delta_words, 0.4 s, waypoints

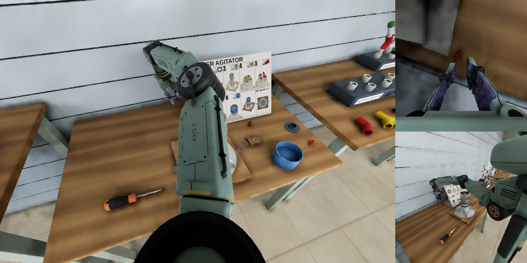R -120 525 690, 19 97 13, -82 23 -53, 24. Base. Head 2 49. Camera 607, 0 75 66, 100 0 0

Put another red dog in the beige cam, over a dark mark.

R right 31 down 57 near 1 tipnear 1 cw 8 tipleft 1 close 3 B500500500
